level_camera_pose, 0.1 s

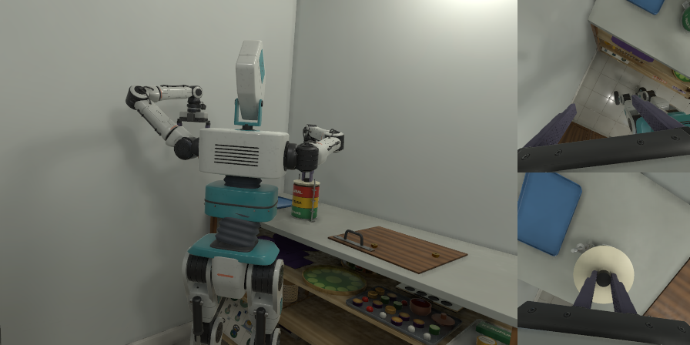R 276 317 1965, 0 100 0, 87 0 -49, 31. L -312 164 1819, 0 100 0, 97 0 -23, 128. Base. Camera 527, 1 15 99, 100 -6 0
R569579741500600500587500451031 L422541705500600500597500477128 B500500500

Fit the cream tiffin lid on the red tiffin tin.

R569579741500600500587500451021
